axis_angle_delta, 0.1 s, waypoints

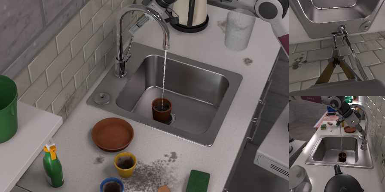R 754 111 1096, 53 25 -81, -33 94 8, 0. Camera -102 1331 2241, 38 -59 -71, -83 -56 2

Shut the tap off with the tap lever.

position: -3.1 -0.7 -3.0; rotation: -0.25 0.97 0.05 0.7
